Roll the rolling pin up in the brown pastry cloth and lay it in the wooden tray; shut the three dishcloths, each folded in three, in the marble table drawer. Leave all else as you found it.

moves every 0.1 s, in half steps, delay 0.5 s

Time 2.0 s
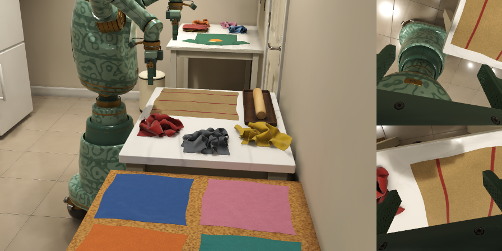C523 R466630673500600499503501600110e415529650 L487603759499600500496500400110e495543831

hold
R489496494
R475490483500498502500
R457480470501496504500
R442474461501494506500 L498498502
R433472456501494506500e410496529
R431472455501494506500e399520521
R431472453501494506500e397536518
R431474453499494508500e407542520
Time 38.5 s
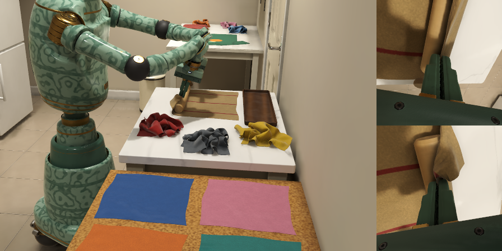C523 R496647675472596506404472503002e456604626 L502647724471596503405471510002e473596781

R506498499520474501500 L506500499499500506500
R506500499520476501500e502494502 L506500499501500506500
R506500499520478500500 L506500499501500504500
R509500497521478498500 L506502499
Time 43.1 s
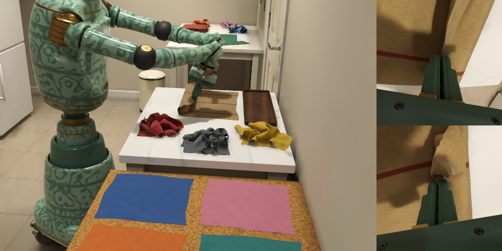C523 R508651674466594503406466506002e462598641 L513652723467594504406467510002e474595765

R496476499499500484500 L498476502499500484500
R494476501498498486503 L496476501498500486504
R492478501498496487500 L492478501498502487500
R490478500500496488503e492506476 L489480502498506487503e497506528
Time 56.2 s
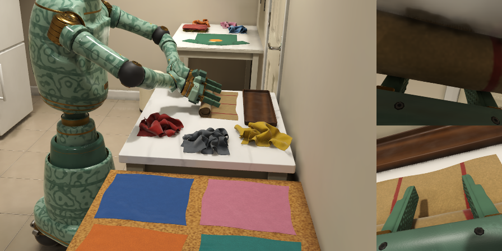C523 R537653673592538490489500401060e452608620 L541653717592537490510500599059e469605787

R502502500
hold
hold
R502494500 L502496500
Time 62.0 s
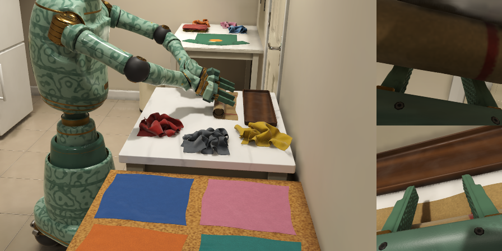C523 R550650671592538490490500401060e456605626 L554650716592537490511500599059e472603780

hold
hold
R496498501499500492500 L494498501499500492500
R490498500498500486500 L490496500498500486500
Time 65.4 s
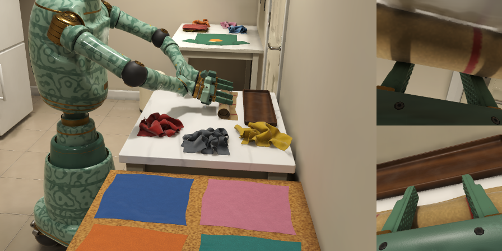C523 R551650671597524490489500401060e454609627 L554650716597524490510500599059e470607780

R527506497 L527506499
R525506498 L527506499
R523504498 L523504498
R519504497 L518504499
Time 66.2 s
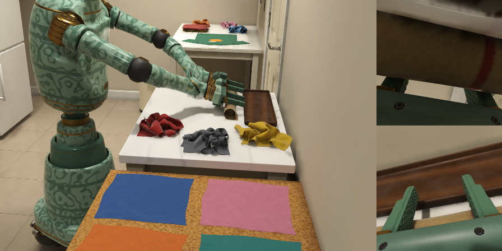C523 R562651670597524490490500401060e457608636 L566651715596524490510500599059e471606770

hold
R500484500 L500484500498500502500
R498464500500500502500 L496466501495498507500
R479448502502500502500 L471452503489496514500
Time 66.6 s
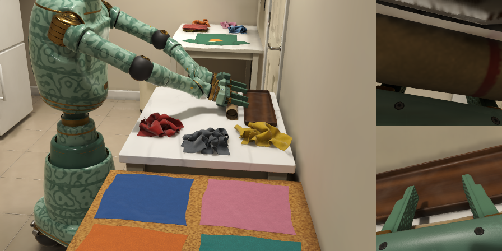C523 R566651670596524490490500401060e458607639 L569652714596524490510500599059e471606766

R457444505502500502500 L444450504484494520500
R446446505501500504500 L434458507482492523500
R447450501499500504506 L437470509480488523500e500482549
R450454493500500502500 L447482515480484519500
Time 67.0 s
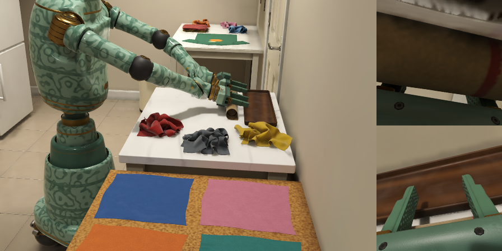C523 R566650670596524490490500401060e458607639 L570651714596525490510501599059e471605767

R452458485500500502504 L456486521481480515500
R455460478e484478453 L461490526479478515500
R457460470502500502504 L462492532479478515500
R458462462 L463492538479478515500
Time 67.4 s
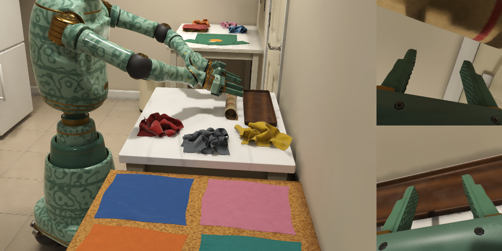C523 R558639671596527490490500401060e457602627 L560641716592537491505513599059e473600780

R457464454500500502505 L464494542479476515500
R458466450 L468494545481476515500
R457466444500502502504 L467494549481478515500
R458466440 L469496551479478515500
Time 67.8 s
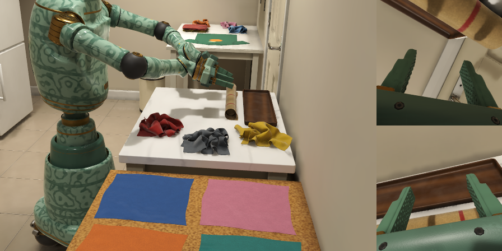C523 R548630668595529490490500401070e454599616 L549638720588548497489527596059e471599787

R460466438500500502505 L471496552479478515500
R460468436 L471496552481476515500
R460468436502500502504 L470498554481476515500
R459468436 L472500554481478515500
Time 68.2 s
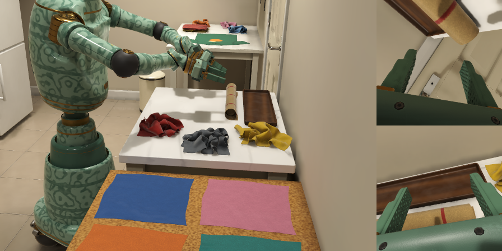C523 R538622659595530491490500400079e447594604 L542636729582558503469539587059e469601794

R458466438500500502504 L473500552481478515500
R460466438 L473500548479478515500
R461466442500502502504 L472500546479478515500
R460466448 L472500544481478513500e482484533
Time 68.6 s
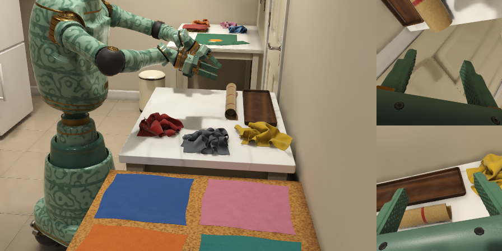C523 R529614645594531490490500401088e437589591 L535635740574567506451547574059e465601803

R460464450500500502500 L472502542483476515500
R460462452500500502500 L471502538485476516500
R461464455500502502503 L471502536487474514500
R463464459 L473502536489472514500
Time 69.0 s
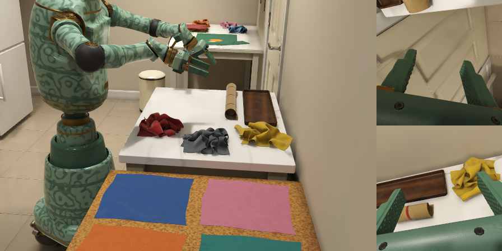C523 R520607631594533491490500400096e422583581 L529635751564576507435550557059e461600812

R461462459502500502500 L473502536489472514500
R461460457 L473502536487474514500
R461462459500502502504 L472502532487474514500
R462464461 L474504532490474512500
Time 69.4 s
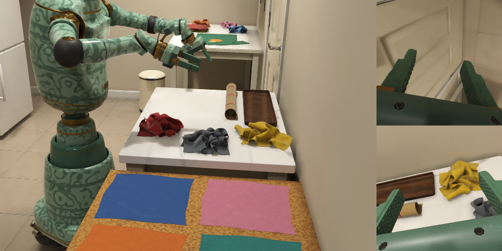C523 R511599620593534490490500401100e408578575 L523635761554584507421548537059e457597819

R463462459 L476506532489474514500
R463460459500500502500 L474506532487472514500
R462460461 L474504530489472514503
R465464465 L477506526490476512500
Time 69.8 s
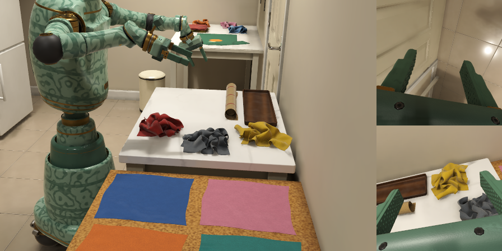C523 R502591611593535490489501401103e394575573 L517636769543590509410541515059e453594824

R469468468500502500503e467508504 L481506525490480510500
R476474473 L484506520492484509500
R483482483 L488504512495488507500
R492492490500500502500
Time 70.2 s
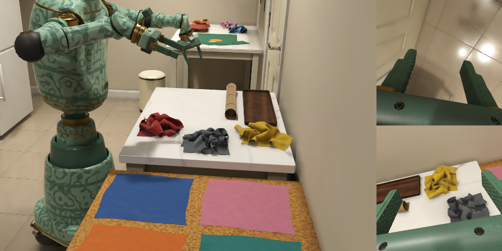C523 R494582602592537489488500401107e381574573 L512637776531595509406532492059e450592828

L500500502500498502500
hold
hold
hold
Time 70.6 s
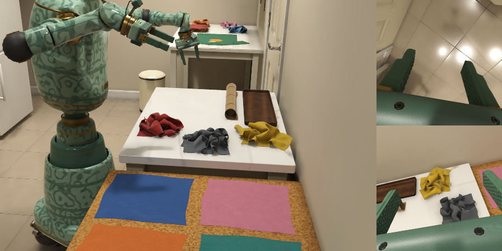C523 R487575595592537489488500401110e372575574 L508638781522597506406523475062e447590831

B503498495
B507494485
B512489474
L501498496 B517485466
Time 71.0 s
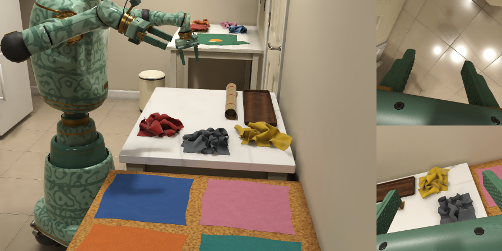C523 R486574593592538489488500401110e371575574 L507639782520598506406520472062e446590831

B521482458
R500498500 B524479452
B525478448
B525477447
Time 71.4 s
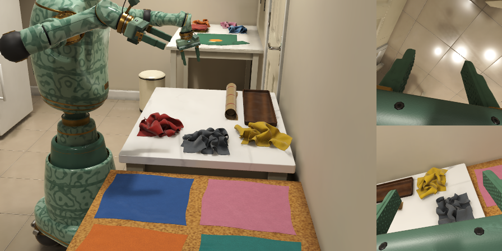C523 R485574591592537486486500401110e370575573 L510639778520598505406521474062e450590828

B525477448
B524479451
B521481456
B518484463
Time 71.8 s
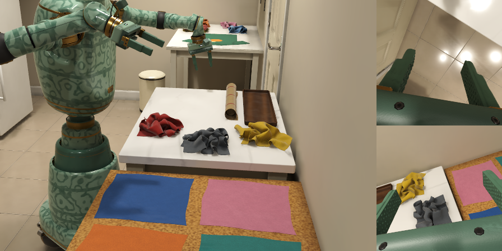C523 R477574569589537475473500404110e360575566 L525639752520598503403520486062e472590809

B514488471
B509492481
R499498504 B504497492
hold
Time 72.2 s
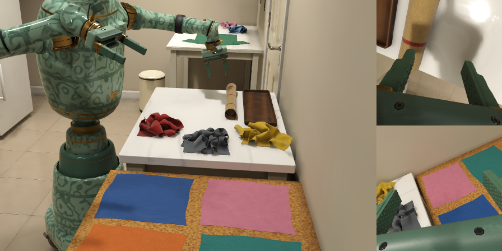C523 R462574542584538461458500409110e347575558 L539638715520598500402520502062e496590781

hold
hold
hold
hold
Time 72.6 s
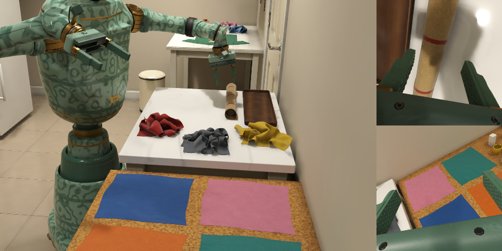C523 R452575528580538454450500413110e338575555 L544639694520598498403520511062e507590763

hold
L506506501
L512516500
L518524499
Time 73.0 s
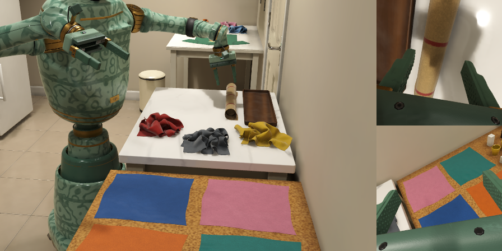C523 R451574529580537454450500413110e338575555 L544638694520598498403521511062e508590763

L521530498
L514534498500498500500
L510534500500498498500
L506536501
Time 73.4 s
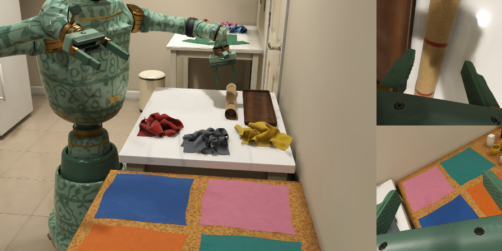C523 R451574529580537454450500413110e338575555 L545639694520598498403521511062e508590763

L502536500
L500534500
L500530500
L500524500
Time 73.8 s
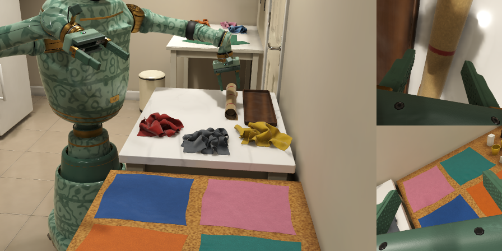C523 R451574529580538454450500413110e338575555 L549646693520598498403520510062e508594761

L500518502
hold
L500502500
hold
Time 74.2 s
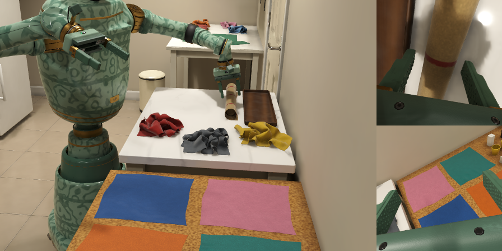C523 R451574529580537454450500413110e338575555 L550654693521598498403521510062e507597760

hold
L498498502500500500460
L498498502500500500460
L500500500500500500460
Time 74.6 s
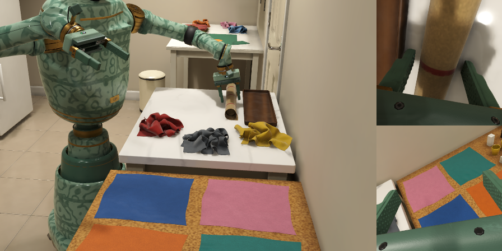C523 R451574529580537454450500413110e338575555 L550658693521598498403521510062e507599760

L500500500500500500490
L500500500500500500490
L500500500500500500490
hold
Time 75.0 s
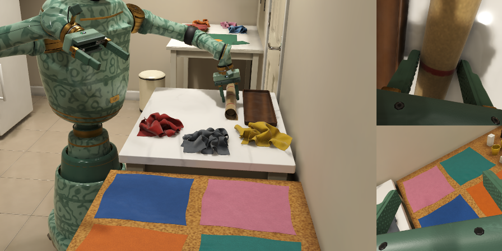C523 R451574529580537454450500413110e338575555 L550658693521598498403521510044e507599760

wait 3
L500486500500500502500
L498472500499500504500
L500458500499500506500
L500448498499500506500
L509446495501500506500
L520448491501500506500
L529458485501500508500
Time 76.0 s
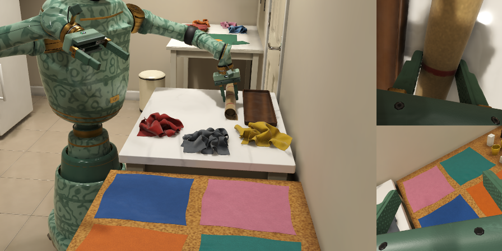C523 R451574529580537454450500413110e338575555 L550657693520598498403520510044e507599760

L534470482499500506500
L538482480499500504500
L540490481499500504500
L545494477499500504500
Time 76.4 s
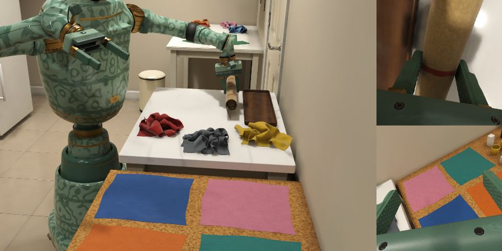C523 R451574529580537453450500413110e338575555 L550647693516599498402516510044e509594759

L547492476502500502500
L549494478502500502500
L550496480500500502500
L547500486
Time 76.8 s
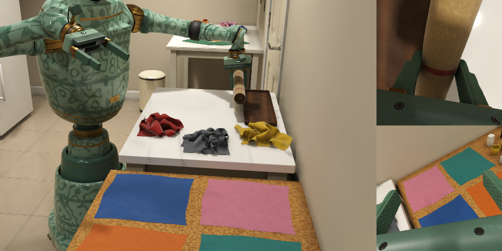C523 R451574529580537453450500413110e338575555 L558641689511599498401511510044e513592751

L547504488
L542510491
L538512492
L529512495
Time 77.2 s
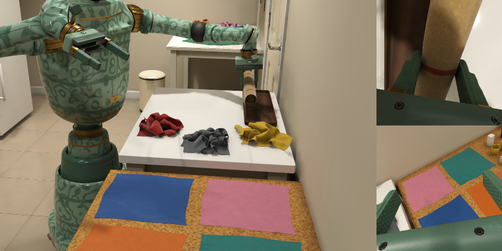C523 R451574529580538453450500413110e338575555 L569640684507600499401507510044e516591738

L521510498
hold
L502498500500500500500
hold
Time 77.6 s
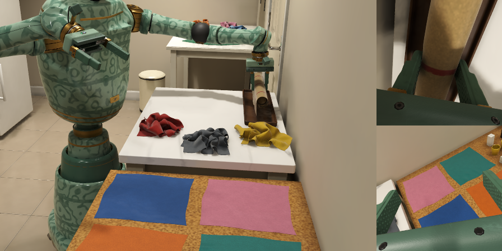C523 R451574529580538453450500413110e338575555 L579642681506600499401506510044e517590725

hold
hold
hold
hold
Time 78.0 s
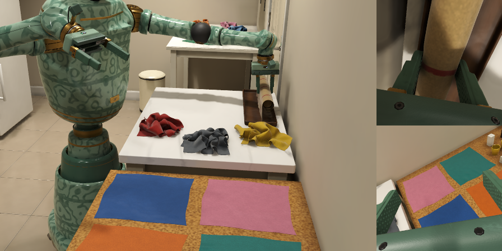C523 R451574529580538454450500413110e338575555 L584644680507600499401507510044e517588716

hold
hold
hold
hold
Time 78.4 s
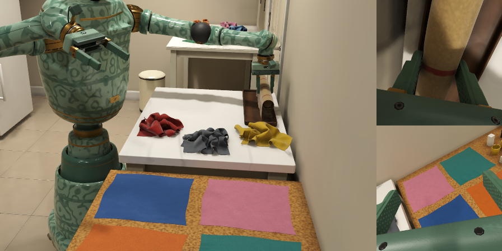C523 R451574529580538454450500413110e338575555 L584644680507600499401507510044e517588716

hold
hold
hold
hold
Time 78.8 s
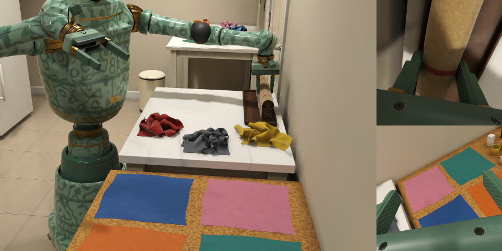C523 R451574529580538454450500413110e338575555 L584644680507600499401507510044e517588716

hold
hold
hold
hold
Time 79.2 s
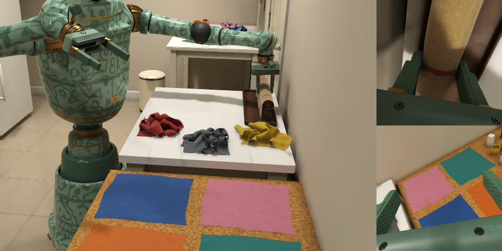C523 R451574529580538454450500413110e338575555 L584644680507600499401507510044e517588716

L502496500499500494500
L506496501498500489500
L508496501498500486500
L508496499499500482500
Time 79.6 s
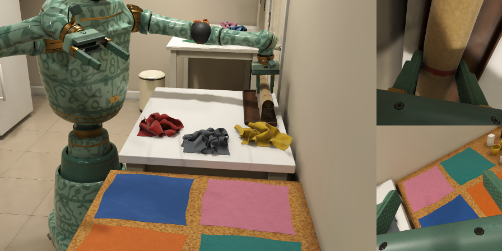C523 R451574529580538454450500413110e338575555 L584644680507600499401507510044e517588716

L508498499498500479500
L508496499498500479500
L506498501497500481500
L504500501499500484500
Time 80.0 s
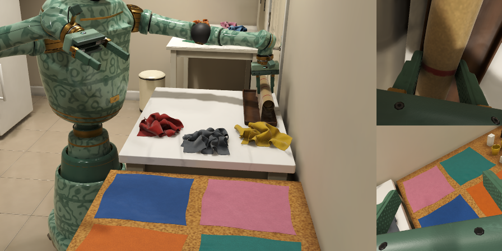C523 R451574529580538454450500413110e338575555 L585644680511599499401511510044e517589719

L502506500500500488500
L500512500
L496516499
L494516501499500504500
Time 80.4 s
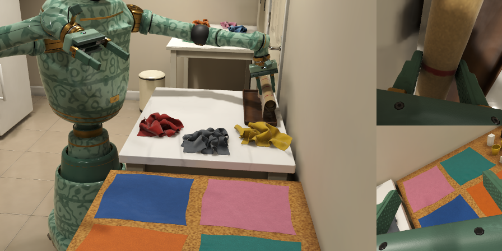C523 R451574529580538454450500413110e338575555 L587644680525597497404525510044e517592727

L489514502501500508500
L484512501500500512500
L480510500500500514500
L479508502502500514500
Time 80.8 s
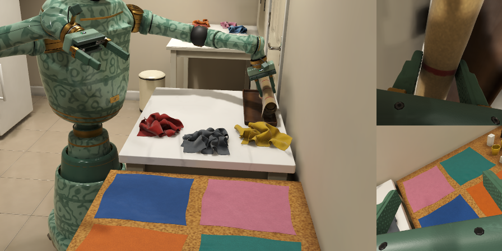C523 R451574529580538454450500413110e338575555 L587646680533594497406534510044e516594731

L479508502502500514500
L479508502501500516500
L479508502503500519500
L479506502503500519500
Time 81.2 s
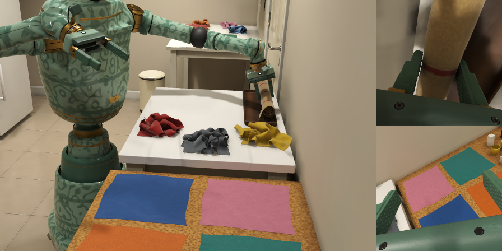C523 R451574529580538454450500413110e338575555 L585650680528596497405528510044e516596730

L482504501501500516500
L483502503501500516500
L486500502502500514500
L492498501501500508500
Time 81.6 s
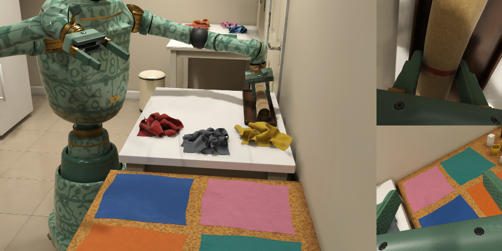C523 R451574529580538454450500413110e338575555 L581653680516599498402517510044e516596728

L496498499499500504500
hold
hold
hold
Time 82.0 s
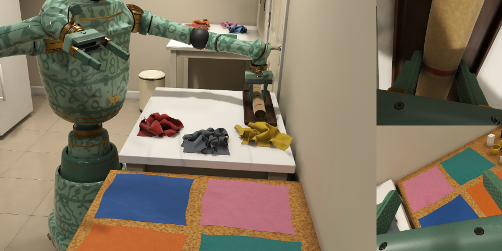C523 R451574529580538454450500413110e338575555 L577655681503600500401503511044e516595723

L498498502
L498500502
L498502502
L498504502
